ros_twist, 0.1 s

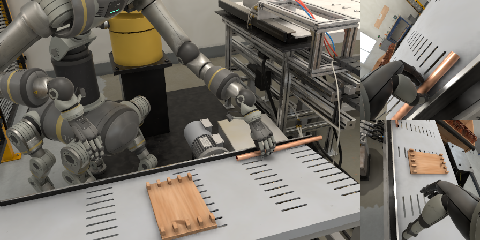R 380 -317 160, -28 0 -96, 96 0 -28, 81, tips 13 -10 103, 18 89 104, 3 90 105, -11 90 102, -24 88 86. L 809 82 11, 20 2 -98, -70 70 -13, 25, tips 12 -20 105, 18 -57 105, 3 -58 105, -10 -59 102, -23 -61 92. Camera 1093 -914 749, -46 73 -50, 87 50 -6

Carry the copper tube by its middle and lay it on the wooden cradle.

right_twist: {linear: {x: 0.000, y: 0.000, z: 0.000}, angular: {x: 0.00, y: 0.00, z: 0.00}}
right_gripper: {position: 0.081}
right_thumb: {thumb_x: 0.000, thumb_y: 0.000, thumb_z: 0.000}
right_index: {index_x: 0.000, index_y: 0.000, index_z: 0.000}
right_middle: {middle_x: 0.000, middle_y: 0.000, middle_z: 0.000}
right_ring: {ring_x: 0.000, ring_y: 0.000, ring_z: 0.000}
right_little: {little_x: 0.000, little_y: 0.000, little_z: 0.000}
left_twist: {linear: {x: 0.000, y: 0.000, z: 0.000}, angular: {x: 0.00, y: 0.00, z: 0.00}}
left_gripper: {position: 0.026}
left_thumb: {thumb_x: 0.011, thumb_y: 0.004, thumb_z: -0.001}
left_index: {index_x: 0.000, index_y: 0.000, index_z: 0.000}
left_middle: {middle_x: 0.000, middle_y: 0.000, middle_z: 0.000}
left_ring: {ring_x: 0.000, ring_y: 0.000, ring_z: 0.000}
left_little: {little_x: 0.000, little_y: 0.000, little_z: 0.000}
